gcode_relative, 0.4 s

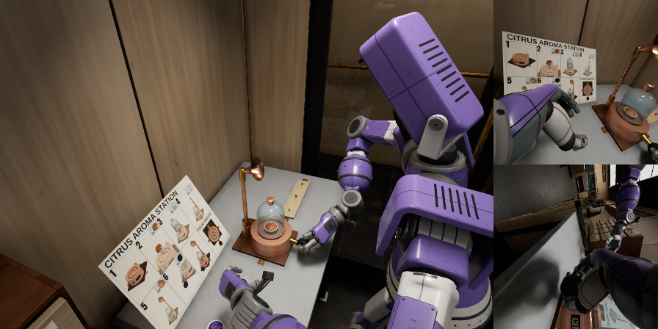R 301 -54 911, 71 8 -70, 2 99 13, 39, tips 20 19 124, 24 74 125, 7 72 124, -10 43 56. L 394 217 1014, -7 -71 -70, -100 9 0, 44, tips 15 -17 124, 24 -76 125, 6 -76 125, -10 -40 66. Base. Camera 139 681 1749, 37 -74 -55, -91 -41 -5

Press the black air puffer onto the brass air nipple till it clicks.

T1 G91 G1 X-15.1 Y0.1 Z0.3 A0.0 B0.0 C0.0 S24.3
T2 G91 G1 X0.0 Y0.0 Z0.0 A0.0 B0.0 C0.0 S44.5
M100 (base) 0.4 0.0 0.0
